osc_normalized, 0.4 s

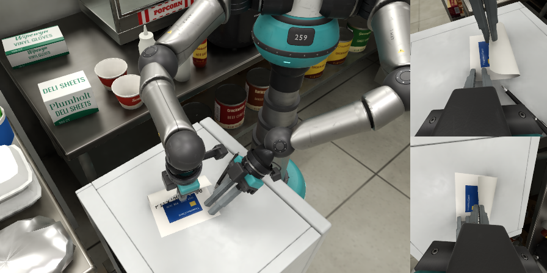R 459 -259 928, -22 -11 -97, -84 -49 24, 2. L 455 -189 880, 36 -62 -70, -87 -49 -1, 14. Camera 885 -153 1616, -66 -8 -75, -11 99 0

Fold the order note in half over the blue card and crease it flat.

[0.146, 0.084, -0.167, -0.018, 0.019, 0.003, 0.68, 0.000, 0.000, 0.000, 0.000, 0.000, 0.000, 0.66]
